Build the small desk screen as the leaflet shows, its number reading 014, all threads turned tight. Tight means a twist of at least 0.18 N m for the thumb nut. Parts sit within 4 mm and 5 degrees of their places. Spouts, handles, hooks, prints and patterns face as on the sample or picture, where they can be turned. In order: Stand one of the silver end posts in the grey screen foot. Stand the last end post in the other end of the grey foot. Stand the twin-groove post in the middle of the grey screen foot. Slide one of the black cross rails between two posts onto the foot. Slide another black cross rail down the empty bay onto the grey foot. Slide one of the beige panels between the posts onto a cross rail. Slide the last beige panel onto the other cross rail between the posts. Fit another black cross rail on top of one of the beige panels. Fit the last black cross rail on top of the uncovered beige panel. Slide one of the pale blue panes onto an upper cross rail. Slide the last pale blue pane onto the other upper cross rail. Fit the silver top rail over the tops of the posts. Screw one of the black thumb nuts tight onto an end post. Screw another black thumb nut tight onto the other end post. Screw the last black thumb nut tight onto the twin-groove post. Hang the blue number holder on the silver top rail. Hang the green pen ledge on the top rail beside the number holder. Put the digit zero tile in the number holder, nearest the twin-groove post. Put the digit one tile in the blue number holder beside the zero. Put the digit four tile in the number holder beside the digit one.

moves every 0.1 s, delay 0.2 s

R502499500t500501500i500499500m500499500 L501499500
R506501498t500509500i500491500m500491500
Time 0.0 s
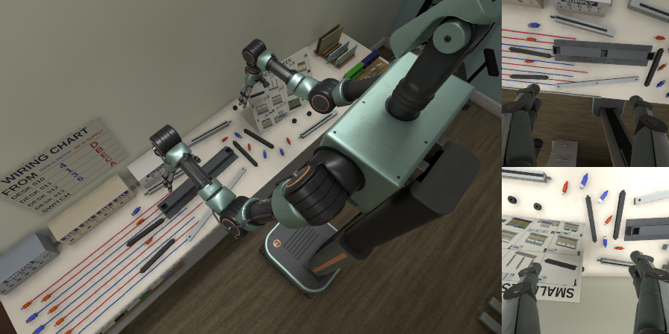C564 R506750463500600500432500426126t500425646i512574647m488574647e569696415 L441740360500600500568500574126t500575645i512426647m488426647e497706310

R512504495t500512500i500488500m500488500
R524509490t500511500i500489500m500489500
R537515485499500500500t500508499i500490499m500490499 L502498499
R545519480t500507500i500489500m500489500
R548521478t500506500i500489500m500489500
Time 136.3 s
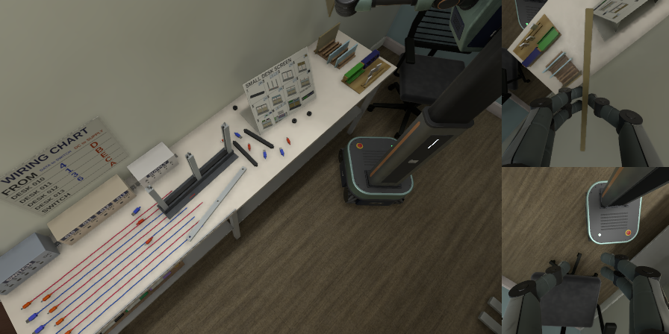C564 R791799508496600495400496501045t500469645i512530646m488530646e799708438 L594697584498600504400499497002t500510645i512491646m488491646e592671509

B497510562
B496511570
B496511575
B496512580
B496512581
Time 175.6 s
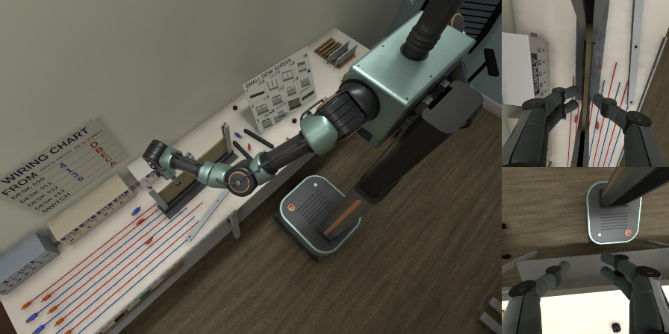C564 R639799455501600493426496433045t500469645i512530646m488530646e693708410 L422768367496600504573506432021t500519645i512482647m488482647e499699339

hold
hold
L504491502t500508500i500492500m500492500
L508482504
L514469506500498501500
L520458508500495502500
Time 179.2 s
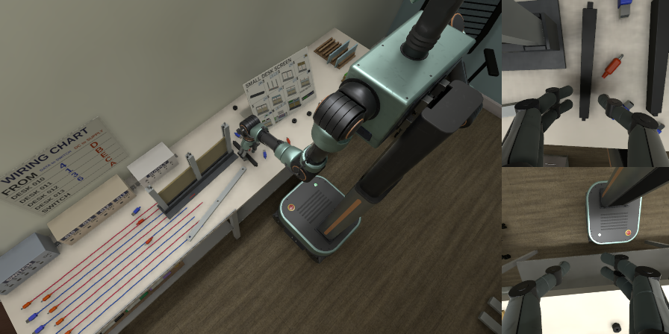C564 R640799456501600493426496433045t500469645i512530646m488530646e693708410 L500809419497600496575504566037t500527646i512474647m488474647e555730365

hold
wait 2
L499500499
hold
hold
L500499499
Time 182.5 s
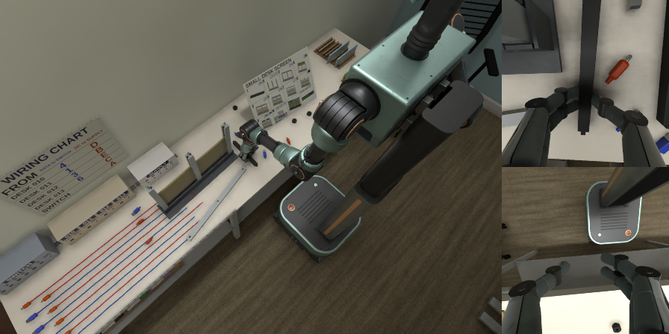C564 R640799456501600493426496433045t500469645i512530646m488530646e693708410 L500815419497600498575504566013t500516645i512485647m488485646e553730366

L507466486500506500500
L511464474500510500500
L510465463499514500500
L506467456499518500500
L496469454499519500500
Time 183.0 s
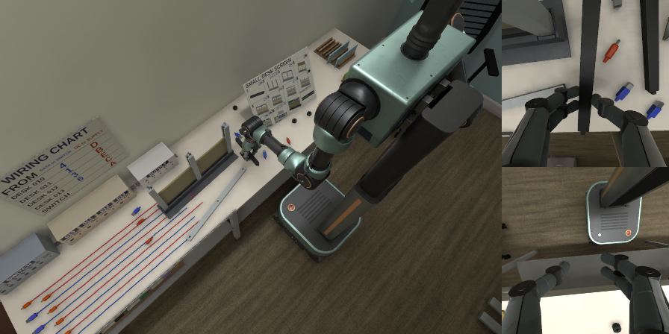C564 R640799456501600493426496433045t500469645i512530646m488530646e693708410 L503801414497600498580504560013t500516645i512485647m488485646e558731358

L487469455499520500500
L476469461499520500500
L468471468499520499500
L460470473499520499500
L456471477499520500500
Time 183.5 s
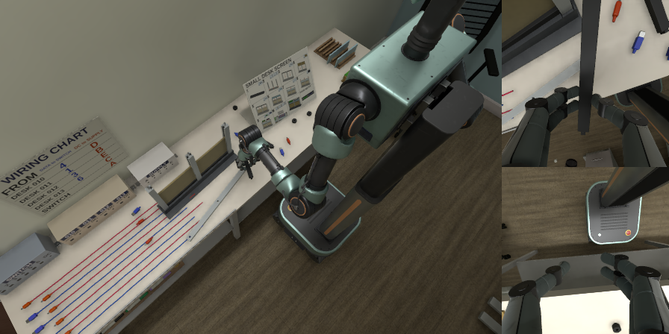C564 R640799455500600493426496433045t500469645i512530646m488530646e693708410 L498783390495600498596505527013t500515645i512485647m488485646e550724330

L454471480499520500500
L453470481499519500500
L453470482500519500500
L454471482500519500500
L454471481499519501500
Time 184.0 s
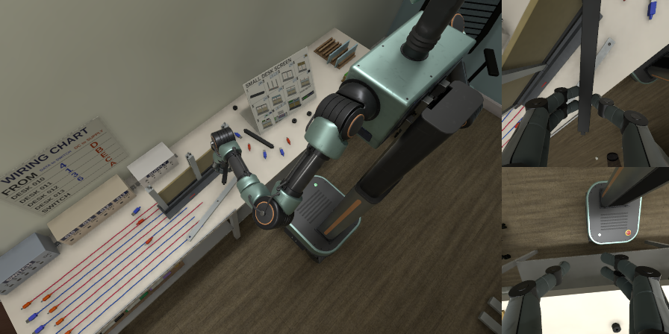C564 R640799455501600493426496433045t500469645i512530646m488530646e693708410 L474768378495600498600505491013t500515645i512485647m488485646e521703313

L454471481499519501500
L454471480499519501500
L453472479499519500500
L454474479499518500500
L455474479499517501500
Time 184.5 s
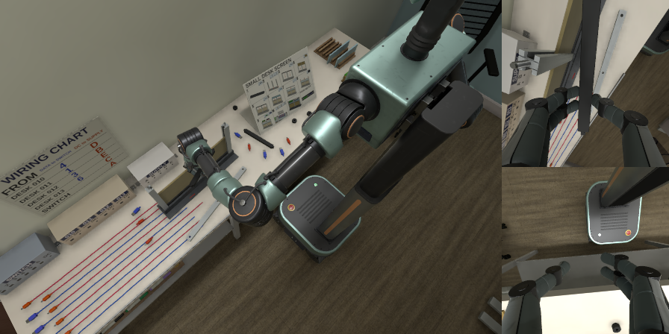C564 R639799455501600493426496433045t500469645i512530646m488530646e693708410 L450754368494600499591505458013t500515645i512485647m488485646e505680309

L457476480499516501500
L462481484499514501500
L472489492499510501500
L483498500499506501500
L491502504
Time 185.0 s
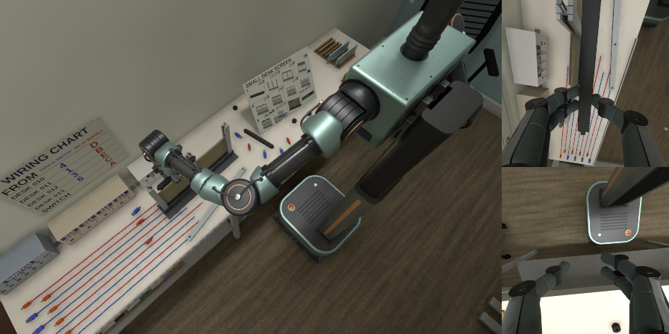C564 R639799455501600493426496433045t500469645i512530646m488530646e693708410 L427742357494600500575505434013t500515645i512485647m488485646e499680316

L496503504
L498502503
L500500501
hold
hold
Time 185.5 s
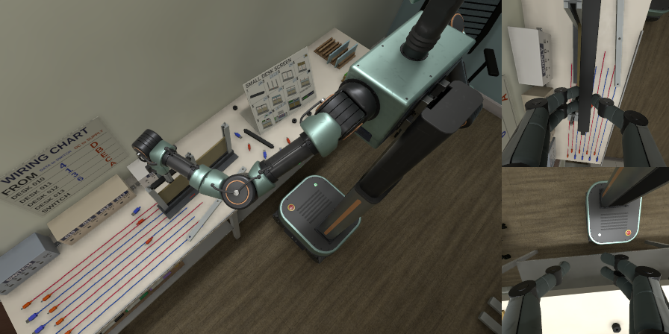C564 R639799455501600493426496433045t500469645i512530646m488530646e693708410 L423744359493600500573505432013t500515645i512485647m488485646e498686323

hold
hold
hold
L502498501
L503498501
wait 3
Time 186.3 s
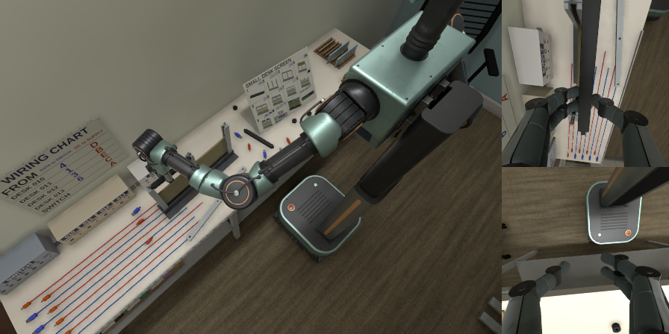C564 R639799455501600493426496433045t500469645i512530646m488530646e693708410 L423743359493600500573505432013t500515645i512485647m488485646e498686323

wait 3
L497499504
L493500508500500499500
L491502510
L491503510
L494504507501500500500
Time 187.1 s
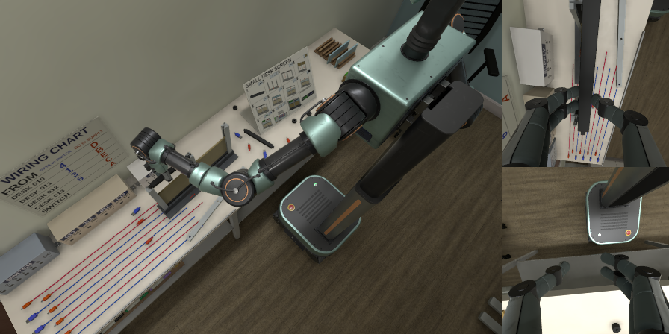C564 R640799455501600494426496433045t500469645i512530646m488530646e693708410 L421744361494600500573504432013t500515645i512485647m488485646e497688327

L498505503
L500505500
L501505499
L501506499
L501506500
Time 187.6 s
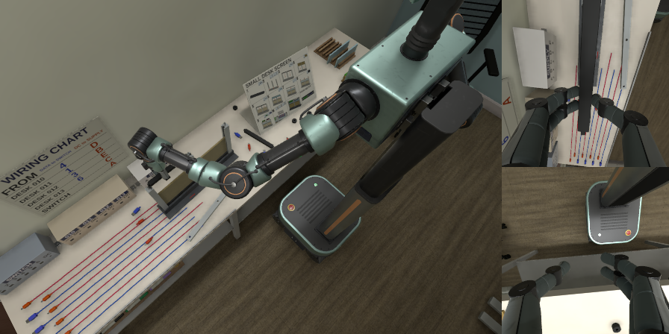C564 R639799455501600493426496433045t500469645i512530646m488530646e693708410 L418747363495600501573505432013t500515645i512485647m488485646e495691334

L502505502
L503503502
L503503501
L503505500
L502505500
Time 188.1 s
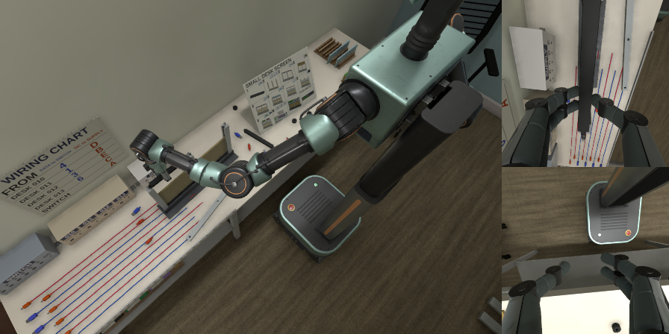C564 R639799455501600493426496433045t500469645i512530646m488530646e693708410 L418750363494600501573505432013t500515645i512485647m488485646e496692335

L501504500
L501502500
L501500500
hold
hold
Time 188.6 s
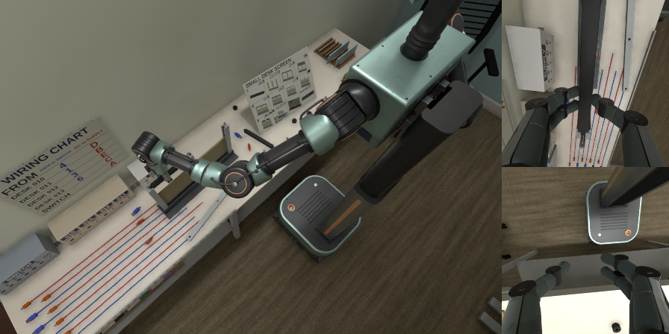C564 R639799455501600493426496433045t500469645i512530646m488530646e693708410 L418753363494600501573505432013t500515645i512485647m488485646e496693335

L501501500
L501504500501500499500
L501509499502500498500
L501515499502500498500
L501523499502500498500t500484493i500514494
L501527500
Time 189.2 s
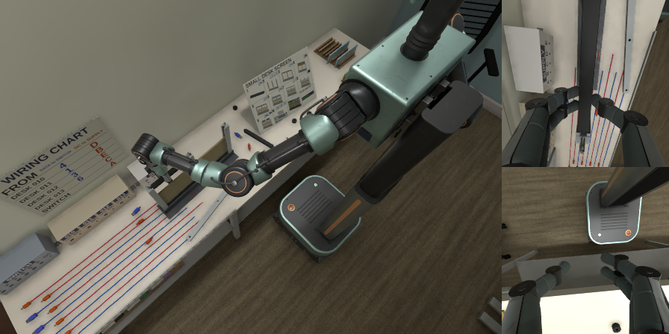C564 R639799455501600493426496433045t500469645i512530646m488530646e693708410 L418755363496600502573504432013t500515645i512485647m488485646e496693337

L501526500
L502522500
L501514500
L501508500
L501502500
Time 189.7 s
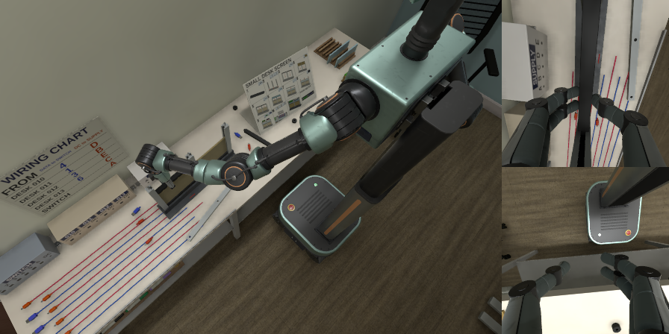C564 R639799455501600493426496433045t500469645i512530646m488530646e693708410 L418768363498600504573504432013t500516645i512485646m488485646e496696343

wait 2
Lt500488495i500510496m500509497
L501499500t500496499i500504499m500503499
Lt500501500i500499500m500499500
L501498500t500502500i500498500m500498500
Lt500503500i500497500m500497500
L501497500t500499500i500501500m500500499
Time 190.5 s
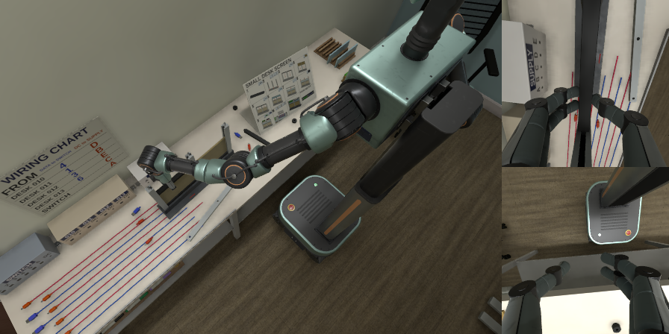C564 R639799455501600493426496433045t500469645i512530646m488530646e693708410 L418771363498600504573504432016t500517646i512484647m488484646e496696344

L502491500t500504500i500495500m500496500
L503485499500499500500t500508500i500491500m500492500
L511479499500496500500t500509500
L522479500500493500500
L536483499499488499500
L546489500499485499500m500498501
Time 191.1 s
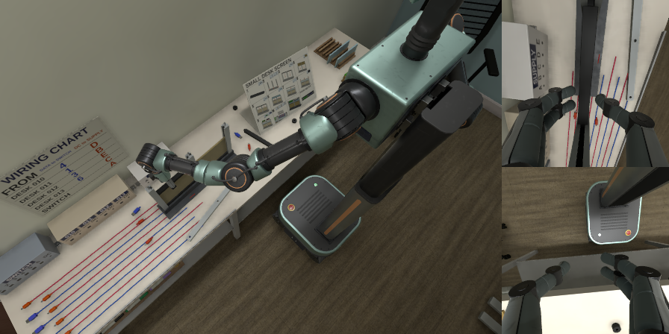C564 R639799455501600493426496433045t500469645i512530646m488530646e693708410 L419766363498600504575504434031t500525646i512476647m488477646e497696340

L553493502499482499500
L557495504499481499500m500499500
L557500509499480498500
L556506514499479498500
L552512520499479499500
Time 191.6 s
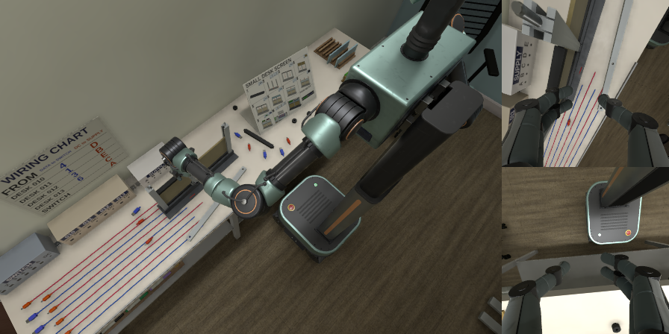C564 R640799455501600493426496433045t500469645i512530646m488530646e693708410 L442760364497600500590503456037t500527646i512474647m488473647e505689315

L548516524499479499500
L542519526498480500500
L540522527498480500500
L537524527498480500500
L535526526498480500500
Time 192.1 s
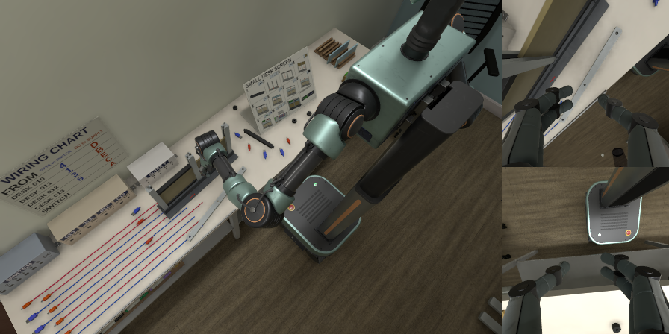C564 R640799455501600493426496433045t500469645i512530646m488530646e693708410 L467766373499600498599500488037t500527646i512474647m488474646e515696312

L531524524498482501500
L526522521498484501500
L518516514499489500500
L509509507500494500500
L503503502500498500500
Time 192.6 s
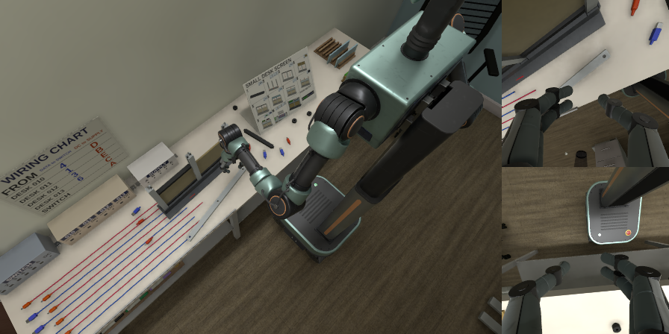C564 R640799455501600493426496433045t500469645i512530646m488530646e693708410 L485780387500600494597502526037t500527646i512474647m488474646e534720328

hold
hold
hold
hold
hold
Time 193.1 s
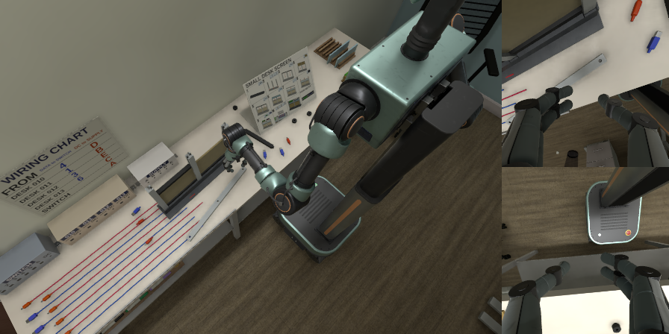C564 R640799455501600493426496433045t500469645i512530646m488530646e693708410 L488783389501600493595501531037t500527646i512474647m488474646e537722331

L500500500
L499501499
hold
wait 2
B500497500
L501499500 B500487501
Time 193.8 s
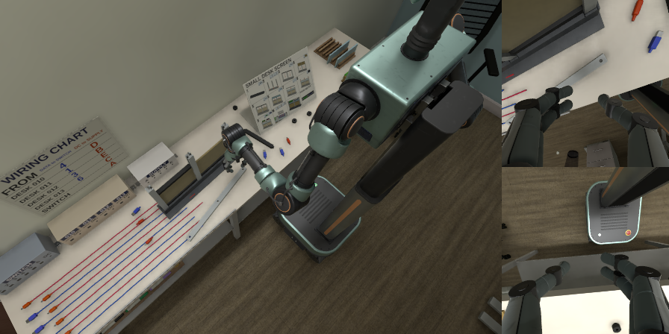C564 R640799455501600493426496433045t500469645i512530646m488530646e693708410 L487783389501600493595501531037t500527646i512474647m488474646e537722331

B499471502
B499457503
B499448504
B499448504
B499454503
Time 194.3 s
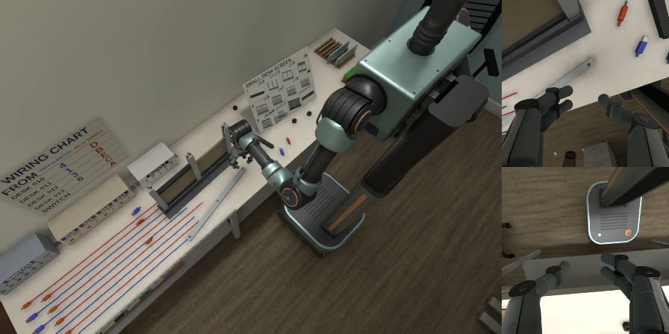C564 R648798463501600494426497433045t500469645i512530646m488530646e700708418 L496783396501600494595501531037t500527646i512474647m488474646e545722338

B499469502
hold
hold
hold
hold
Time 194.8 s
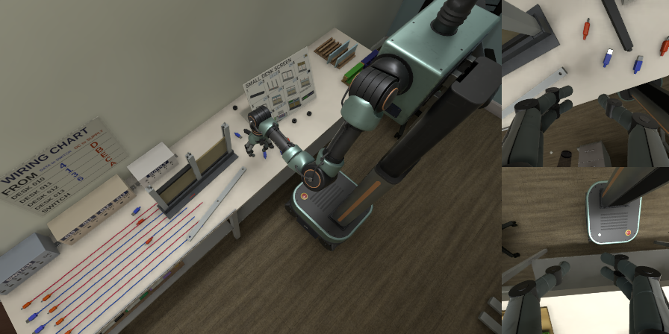C564 R662799477500600493427495432045t500469645i512530646m488530646e714708431 L511782408500600493595502532037t500527646i512474647m488474646e560722350

hold
hold
hold
hold
hold
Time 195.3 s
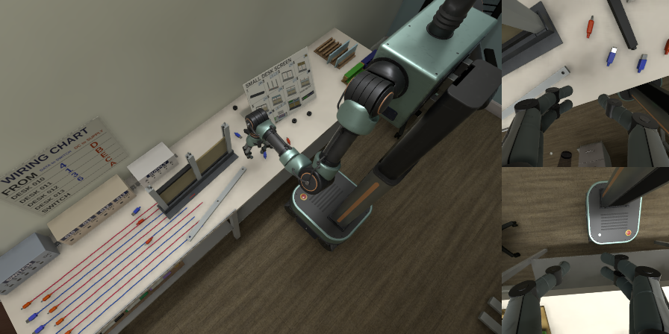C564 R660799476501600493427496432045t500469645i512530646m488530646e714708431 L509783407501600493595502532037t500527646i512474647m488474646e559722350

hold
hold
L503502506500497500500
L505506513500494501500
L507511523501489502500
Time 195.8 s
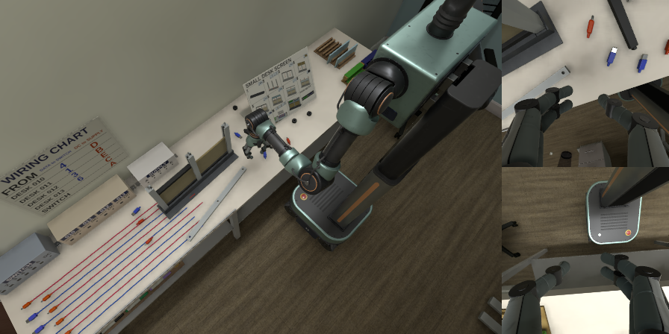C564 R660799475501600494427496432045t500469645i512530646m488530646e714708431 L509783406501600493595501532037t500527646i512474647m488474646e559722350

L508516531501484502500
L510520537501481502500
L511521539501481502500
L511521540501480502500
L511520538501480502500
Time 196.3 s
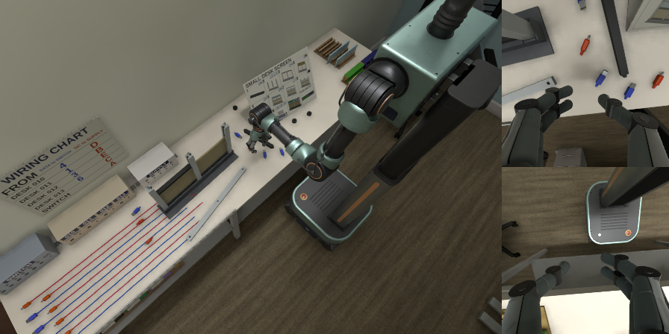C564 R660799475501600493427496432045t500469645i512530646m488530646e714708431 L512790419500600494585503552037t500527646i512474647m488474646e567728365

L511521537502481502500
L509522532502484502500
L507523522501488502500
L504521513501493501500
L502515505501497501500
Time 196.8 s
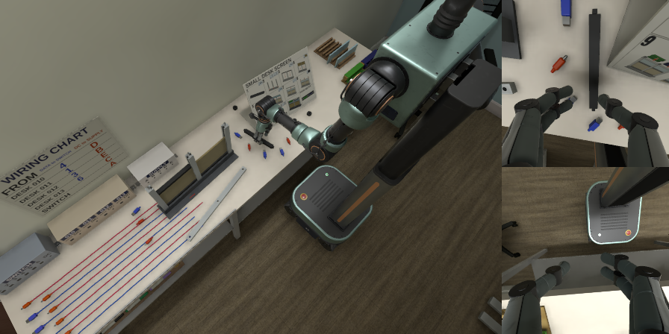C564 R660799475501600493427496432045t500469645i512530646m488530646e714708431 L518803440498600496561504579037t500527646i512474647m488474646e573730385

L500509501
L500504499500500500500
hold
hold
hold
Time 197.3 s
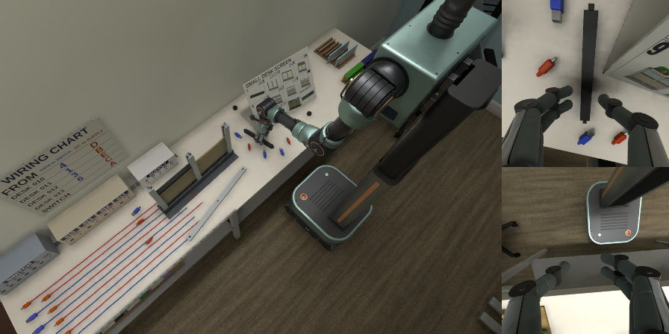C564 R660799475501600493427496432045t500469645i512530646m488530646e714708431 L518809443498600496557504582037t500527646i512474647m488474646e573729390

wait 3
L501502499t500498500i500501500m500501500
L501506499t500493498i500506499m500505499
L501511500t500498500i500502500m500501500
L501513500t500492498i500506499m500506499
L501510500t500501501i500500501m500501501
L500505500t500498501i500503501m500502501
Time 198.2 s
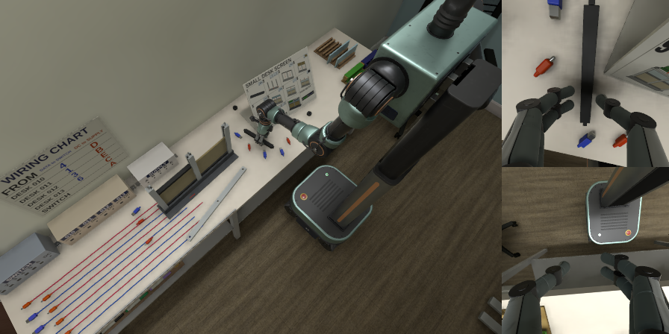C564 R660799475501600493427496432045t500469645i512530646m488530646e714708431 L518812443498600496557504582030t500523645i512477646m488476646e572729390

L500503499t500498501i500504500m500503501
L501502499t500496500i500506500m500505500
Lt500495500i500506500m500506500
Lt500495500i500505500m500506500
L500500499t500495500i500506500m500505500
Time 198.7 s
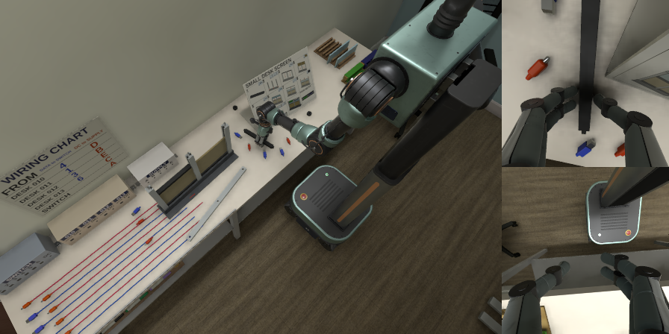C564 R660799475501600493427496432045t500469645i512530646m488530646e714708431 L519815443498600496557504582022t500520645i512481647m488480647e571729391

Lt500501500i500501500m500506500
Lt500496498i500504498m500503498
Lt500489495i500509496m500508496
Lt500482493i500513495m500511495
Lt500482493i500513495m500512496
Lm500512496
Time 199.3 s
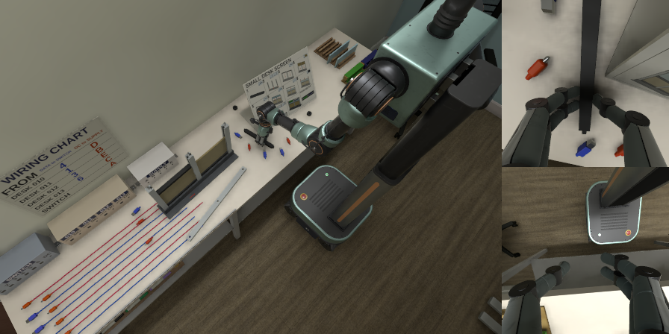C564 R660799475501600493427496432045t500469645i512530646m488530646e714708431 L519815443498600497557504582015t500517645i512486647m488485646e571729391

L500496499m500512495
L500492499
L499482499
L499474496500502500500
L495469489500506500500
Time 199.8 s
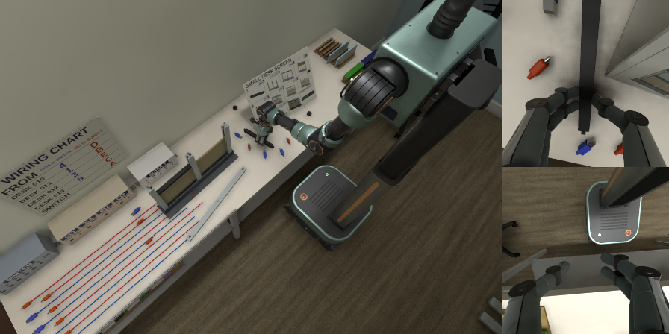C564 R660799475501600493427496432045t500469645i512530646m488530646e714708431 L519815443498600496557504582013t500516645i512486647m488485646e572729390

L490469482500511500500
L485470477500516500500
L482472474500519500500
L481472474499520500500
L481472475499520499500
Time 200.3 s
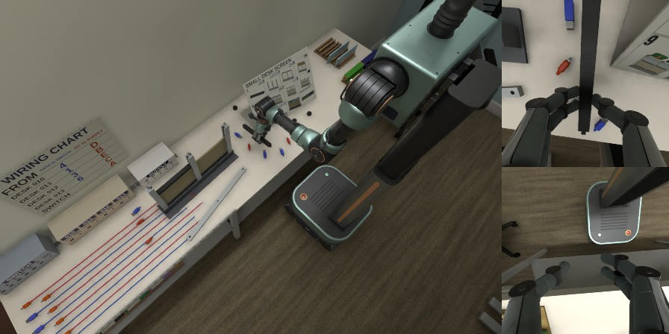C564 R660799475501600493427496432045t500469645i512530646m488530646e714708431 L515799436497600497568504573013t500516645i512486647m488485646e572730382

L481472476500519499500
L481471475500520500500
L481471475499520500500
L481472475499520500500
L481471475499520500500
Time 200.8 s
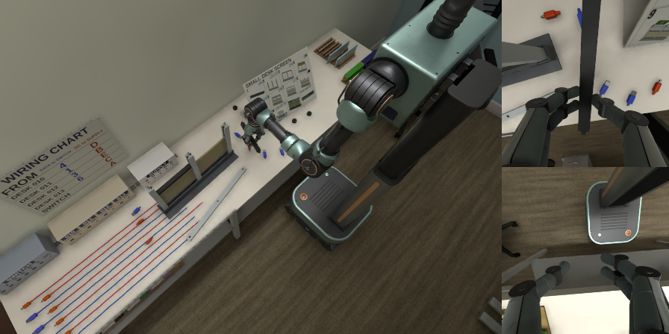C564 R660799475501600493427496432045t500469645i512530646m488530646e714708431 L504785423496600498590504543013t500516645i512486647m488486646e561727366

L481471475499520500500
L481471475499520500500
L482471475500520500500
L482470474500520500500
L482470474499520500500
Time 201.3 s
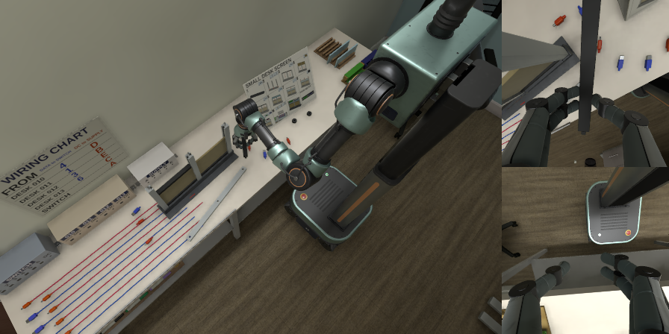C564 R660799475501600493427496432045t500469645i512530646m488530646e714708431 L495770410495600498600505508013t500516645i512486647m488486646e547717349

L480471477499520500500
L478472481499520500500
L472474486499520500500
L468476490499520500500
L465477494499520500500
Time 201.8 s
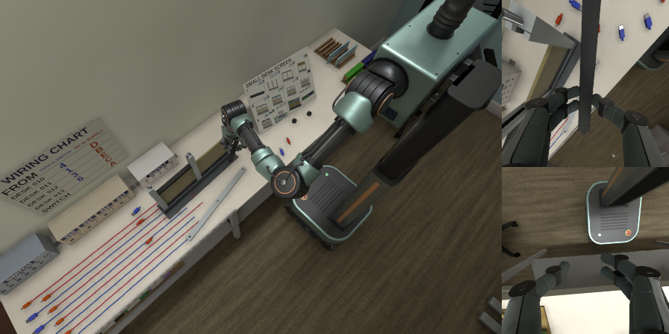C564 R660799475501600493427496432045t500469645i512530646m488530646e714708431 L484755397494600498596505472013t500516645i512486647m488486646e532694333

L464478496499519500500
L465480498499518501500
L469484499499516501500
L477492502499511501500
L484499504500506501500
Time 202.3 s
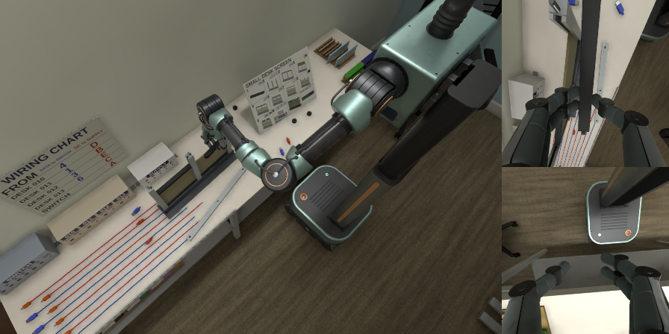C564 R660799475501600493427496432045t500469645i512530646m488530646e714708431 L466744393494600499580504440013t500516645i512486647m488486646e525689338

L491502505
L496502505500501500500
L499502503
L501500501499500501500
L501499500
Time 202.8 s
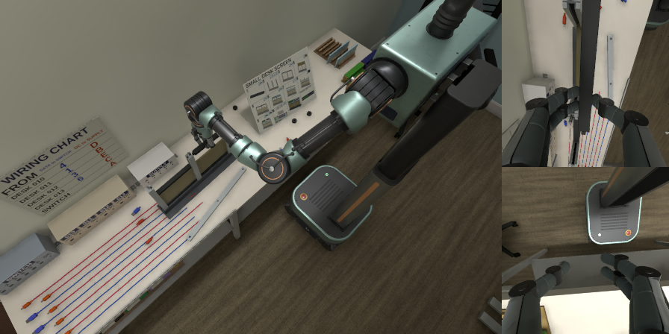C564 R660799475501600493427496432045t500469645i512530646m488530646e714708431 L457743395494600500573504432013t500516645i512486647m488486646e523694346

hold
hold
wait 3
L503498500
hold
hold
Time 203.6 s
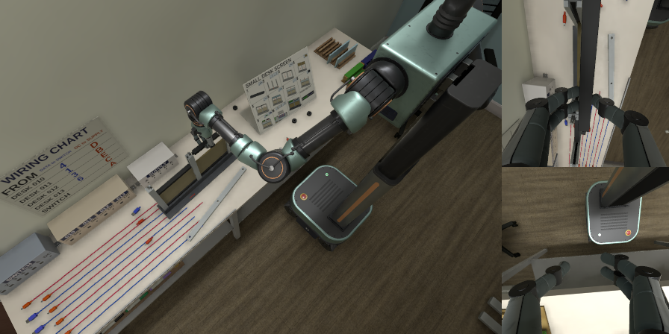C564 R660799475501600493427496432045t500469645i512530646m488530646e714708431 L457743395493600499573504432013t500516645i512486647m488486646e523695347

hold
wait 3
L497500504501500499500
L493501509
L491502511
L492503511
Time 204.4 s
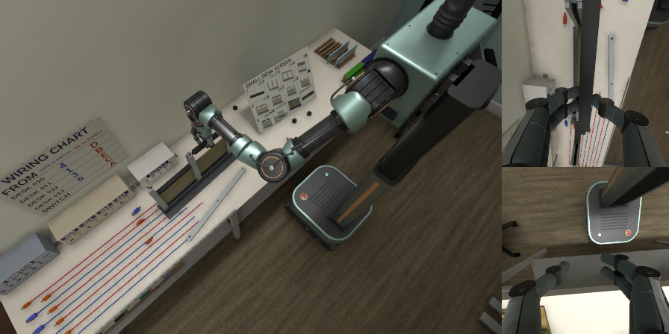C564 R660799475501600494427496432045t500469645i512530646m488530646e714708431 L456744396494600500573504432013t500516645i512486647m488486646e523695348

L495504507500499500500
L498505504
L499505500
L500506499
L501506499
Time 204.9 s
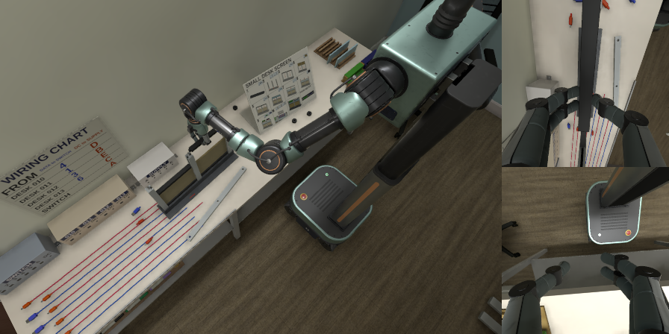C564 R660799475501600493427496432045t500469645i512530646m488530646e714708431 L453746400495600500573504432013t500516645i512486647m488486646e522699357

L502506500
L502504501
L503503502
L503504501
L502505500
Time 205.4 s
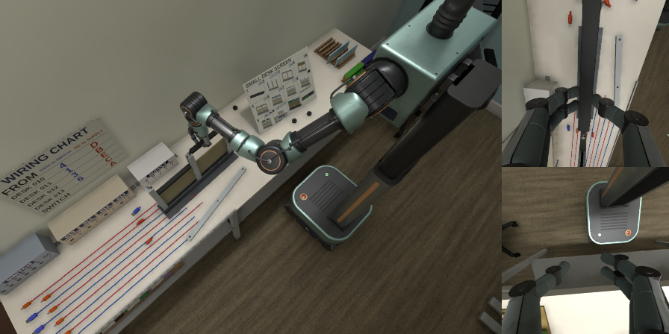C564 R660799475501600493427496432045t500469645i512530646m488530646e714708431 L452750400494600500573504432013t500516645i512486647m488485646e522700358

L501506500
L501505500
L501502500
hold
hold
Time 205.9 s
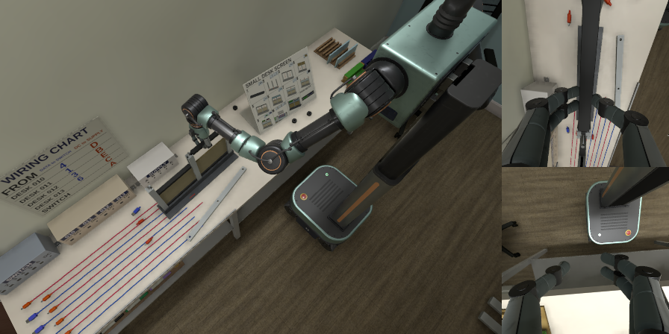C564 R660799475501600493427496432045t500469645i512530646m488530646e714708431 L453753400494600500573504432013t500516645i512486647m488485646e523701358

L501500500501500500500
L501503499502500499500
L501510499502500498500
L500516499502500497500
L500523500502500498500
L501527500
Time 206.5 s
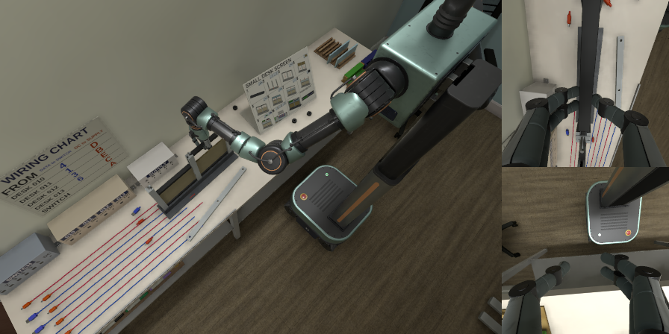C564 R660799475501600493427496432045t500469645i512530646m488530646e714708431 L453755400496600502573504432013t500516645i512486647m488485646e523701358

L502527500
L502521500500500500500
L501514500
L501508500
hold
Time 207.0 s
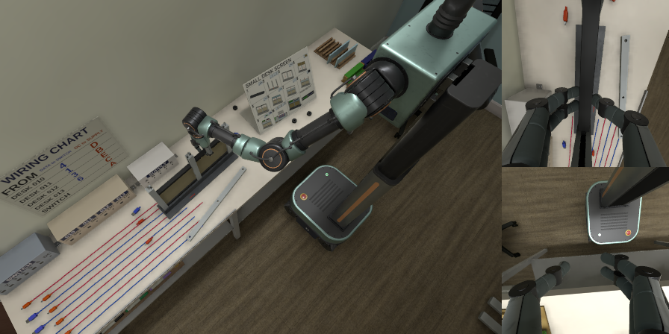C564 R660799475501600493427496432045t500469645i512530646m488530646e714708431 L453768400498600504574504432013t500516645i512486647m488485646e525705363

L502500500
hold
hold
Lt500488495i500510496m500509497
L501499500t500496499i500504499m500503499
